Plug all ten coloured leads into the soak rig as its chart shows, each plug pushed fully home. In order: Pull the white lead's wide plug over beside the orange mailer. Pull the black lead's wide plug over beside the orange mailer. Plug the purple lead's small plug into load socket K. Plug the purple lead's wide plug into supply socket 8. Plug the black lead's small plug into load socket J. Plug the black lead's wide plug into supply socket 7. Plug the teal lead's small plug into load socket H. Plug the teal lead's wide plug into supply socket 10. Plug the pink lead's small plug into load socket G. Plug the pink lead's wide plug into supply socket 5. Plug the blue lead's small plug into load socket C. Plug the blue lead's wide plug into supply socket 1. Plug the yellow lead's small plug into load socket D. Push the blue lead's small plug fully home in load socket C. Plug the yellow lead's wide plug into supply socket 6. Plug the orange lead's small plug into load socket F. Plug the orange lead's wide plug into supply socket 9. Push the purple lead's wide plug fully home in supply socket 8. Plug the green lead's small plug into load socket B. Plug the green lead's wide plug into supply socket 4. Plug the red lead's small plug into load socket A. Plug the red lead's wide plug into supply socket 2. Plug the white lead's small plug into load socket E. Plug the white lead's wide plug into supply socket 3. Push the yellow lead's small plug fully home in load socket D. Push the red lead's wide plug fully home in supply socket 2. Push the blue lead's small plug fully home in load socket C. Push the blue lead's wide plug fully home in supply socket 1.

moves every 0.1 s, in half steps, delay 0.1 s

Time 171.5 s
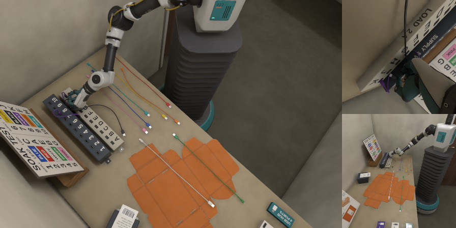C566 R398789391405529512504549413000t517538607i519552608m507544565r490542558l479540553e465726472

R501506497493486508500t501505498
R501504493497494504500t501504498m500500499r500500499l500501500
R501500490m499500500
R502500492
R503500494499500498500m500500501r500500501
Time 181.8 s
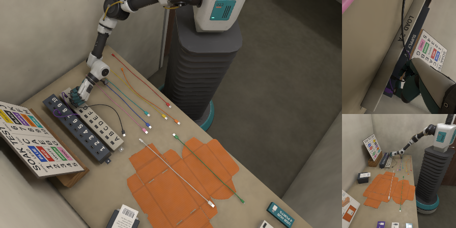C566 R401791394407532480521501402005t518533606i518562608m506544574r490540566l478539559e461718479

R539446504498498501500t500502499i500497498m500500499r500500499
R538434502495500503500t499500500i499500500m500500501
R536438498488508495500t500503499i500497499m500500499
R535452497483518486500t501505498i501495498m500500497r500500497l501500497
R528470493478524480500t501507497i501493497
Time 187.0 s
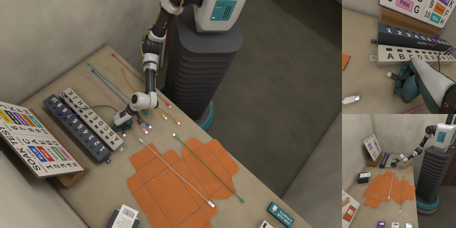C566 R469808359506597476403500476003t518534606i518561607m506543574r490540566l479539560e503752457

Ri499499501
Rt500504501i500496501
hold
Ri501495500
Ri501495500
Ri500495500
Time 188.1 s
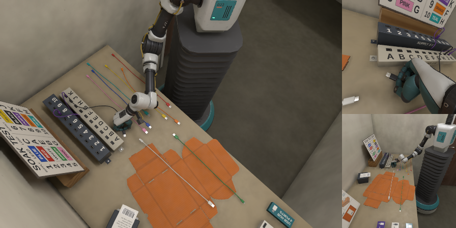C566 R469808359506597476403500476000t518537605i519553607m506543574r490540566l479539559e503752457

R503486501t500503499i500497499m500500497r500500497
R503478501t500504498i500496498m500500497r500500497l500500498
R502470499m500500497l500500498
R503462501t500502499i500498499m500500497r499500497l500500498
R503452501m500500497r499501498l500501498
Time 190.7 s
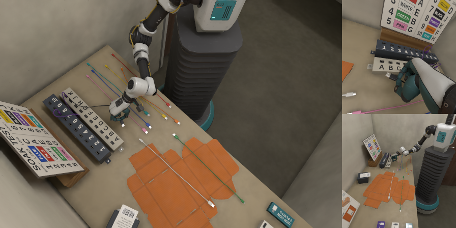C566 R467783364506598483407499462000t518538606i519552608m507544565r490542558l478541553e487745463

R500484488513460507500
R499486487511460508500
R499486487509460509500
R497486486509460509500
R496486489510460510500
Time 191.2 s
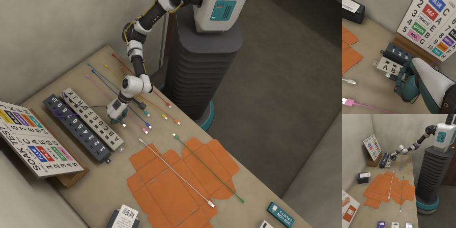C566 R466780362504600494424499435000t518538606i519552608m507544565r490543558l478541553e480741462

R495486487509462511500
R495484487507462512500
R495484487506462510500
R492484486506460510500
R492484486505460513500
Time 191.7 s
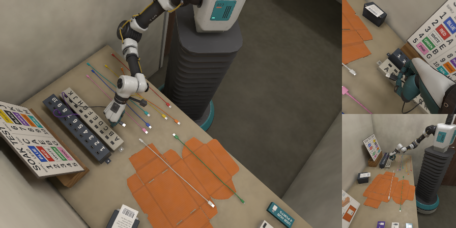C566 R464777359496600501449499414000t518538606i519552608m507544565r490543558l478541553e474736460

R490484487503460514500
R490482487503460514500
R489482485503462514500
R488482484502462515500
R488482484500462516500
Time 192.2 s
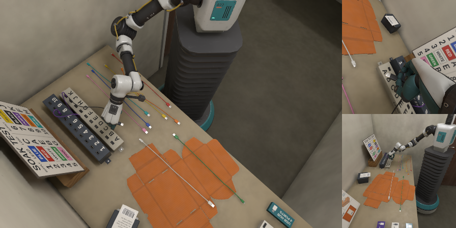C566 R461774356485599502479498402000t518538606i519552608m507544565r490543558l478541553e468730459

R487482485500462516500
R487480485498462517500
R486482483498462517500
R486482483497462520500
R485484481497464520500
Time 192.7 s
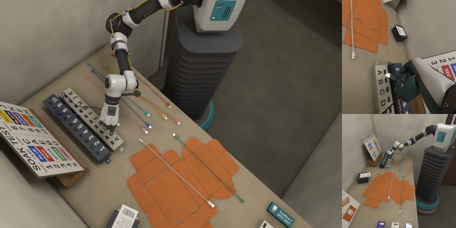C566 R457770352472596495510497400000t518538606i519552608m507544565r490543558l478541553e464724458

R485482481496464521500
R484484479495464519500
R484486479493464520500
R484488479491466521500l501500499
R481490479490466524500t501505498i501495497m500500499r500500499
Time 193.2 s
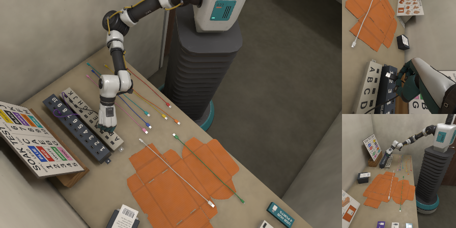C566 R453767347460590482538498408000t518538606i519552608m507544565r490543558l478541553e461720457

R480490477490466524500i500496497l500500499
R480492477489468525500
R480494477490470526500t500504499i500496498
R478496478488470527500
R477496479486472528500m500500501
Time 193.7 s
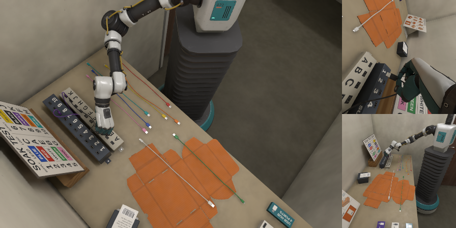C566 R447765340451579463561501421000t517538606i519552608m507544564r490543557l478541552e460719456

R475494480484474529500
R475494480484476529500
R478492480486478528500
R486494487490486519500
R494494494
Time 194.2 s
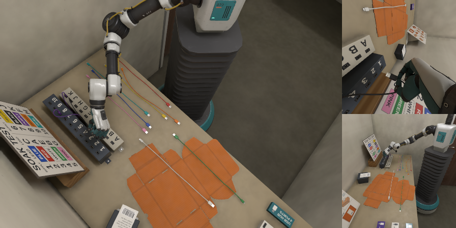C566 R441764335444561444576509435000t517538606i519552608m507544564r490543557l478541552e461721454

R502496499499498503500
hold
hold
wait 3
R504496503
hold
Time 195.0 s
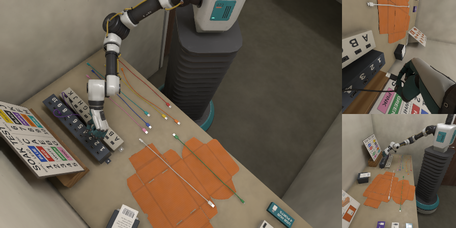C566 R440763334444558441577511437000t517538606i519552608m507544565r490543557l478541552e462721454

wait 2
R504496500
R506496499 B500500499
R510496497500498500500 B500499497
R515496494 B501499495
R517496493500498500500 B501499494
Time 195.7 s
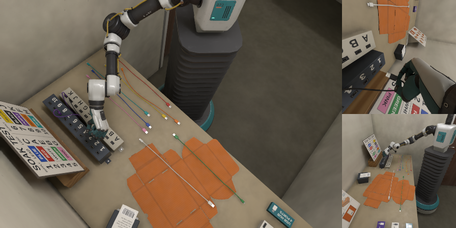C566 R440763334444558441577511437000t517538606i519552608m507544565r490543557l478541552e462721454

R521498488500498500500 B501499493
R524496486500496500500 B501498492
R529496486500494500500 B502498490
R530496484500494500500 B502498488
R534498479500494500500 B502497487
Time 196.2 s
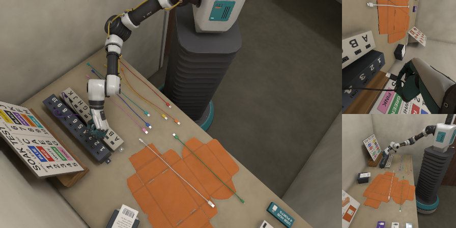C566 R440763334444558441577511437000t517538606i519552608m507544565r490543557l478541552e463725454

R537496477500494500500 B502497486
R540496477500494500500 B502497485
R543496475500492500500 B502497483
R549496473500492500500 B503496483
R550498471500492500500 B503496482
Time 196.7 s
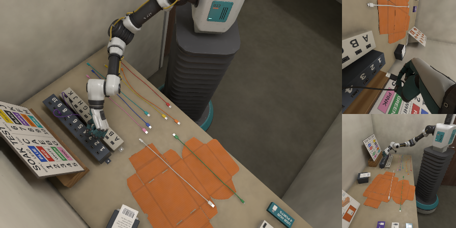C566 R440763334444558441577511437000t517538606i519552608m507544565r490543557l478541552e467730454

R552498469500492500500 B503496480
R553496467500490500500 B503496479
R557496466500490500500 B503496478
R561496464500490500500 B503495478
R561496465500490500500 B503495477
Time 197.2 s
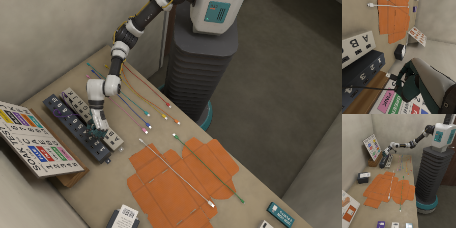C566 R440763334444558441577511437000t517538606i519552608m507544565r490543557l478541552e472736452

R561496464500490500500 B504495476
R562498461500490500500 B504495475
R565496459500488500500 B504495475
R567496461500488500500 B504495475
R568496461500488500500 B504495474
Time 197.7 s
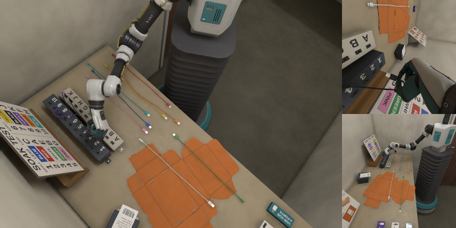C566 R440764334444558441577511437000t517538606i519552608m507544565r490543557l478541552e477740448

R570496460500488500500 B504495473
R568496460500488500500 B503495474
R568496460500488500500t501504498l501500501 B504494474
R568496459500488500500 B504494474
R568496459500488500500 B504495473
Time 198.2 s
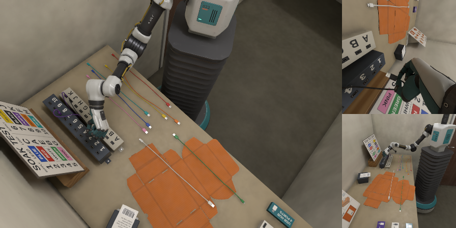C566 R440763334444558441577511437000t517538606i519552608m507544565r490543557l478541552e483743445

R568496458500488500500 B503495474
R569496461500490500500 B504495475
R567496461500490500500 B504495475
R565496461500490500500 B504495474
R563496462500488500500 B503495475
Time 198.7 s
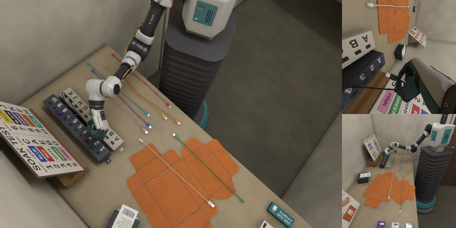C566 R440763334444558441577511437000t517538606i519552608m507544565r490543557l479541552e488744442

R563496463500488500500 B504495476
R562496465500490500500 B504495477
R561496466500490500500 B503495477
R557498465500490500500 B503495478
R555494468499490502500 B503496479
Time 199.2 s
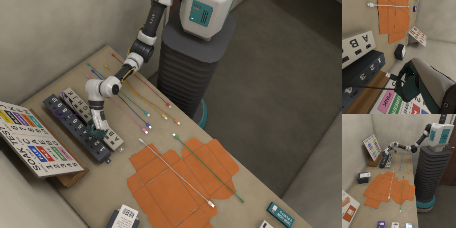C566 R440764334444559442577511437000t517538606i519552608m507544565r490543557l479541552e492743440

R553494469498492499500 B503496481
R552496470500492500500 B503496481
R548496471500492500500 B503496482
R544498473500492500500 B502497483
R541496476500494500500 B502497485
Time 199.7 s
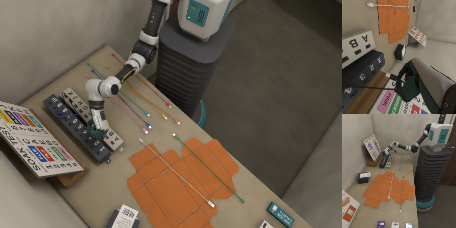C566 R440763334444558441577511437000t517538606i519552608m507544565r490543557l479541552e494742438

R539496480500494500500 B502497486
R536496480500494500500 B502497487
R531496482500494500500 B502498488
R527496484 B502498489
R525496485500496500500 B501498491
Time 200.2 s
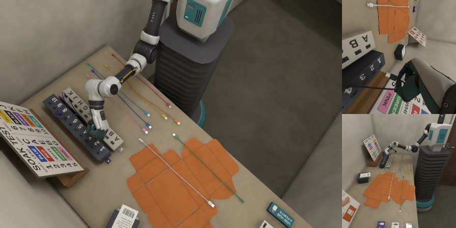C566 R440763334444558441577511437000t517538606i519552608m507544565r490543557l479541552e496741437

R520498489500496500500 B501499493
R518496493 B501499494
R516496494 B501499495
R511496494
hold
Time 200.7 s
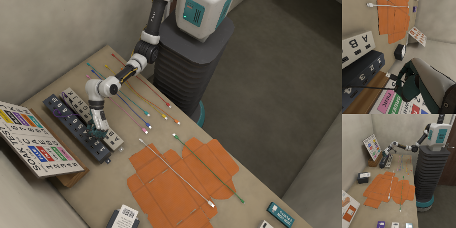C566 R440763334444558441577511437000t517538606i519552608m507544565r490543557l479541552e497740436

R504496500
hold
hold
hold
R479498513501502503500
R455500524
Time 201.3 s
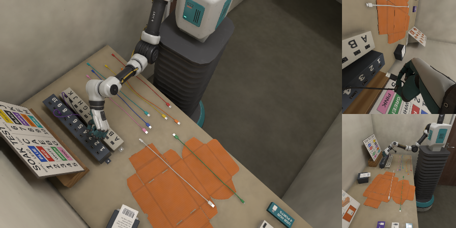C566 R440763333444558441577511437000t517538606i519552608m507544565r490543557l479541552e497740436

R428500541501502503500
R420498551
R413494561
R412492565
R412500565
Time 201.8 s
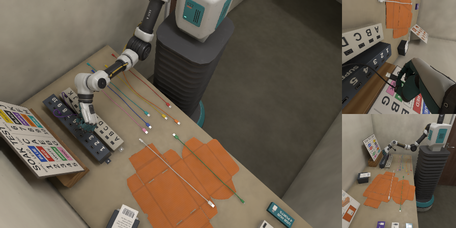C566 R425764342442558442576512436000t517538606i519552608m507544565r490543557l479541552e485740442

R415512562499498502500
R421524558
R429532550
R442538540
R455542529500502500500
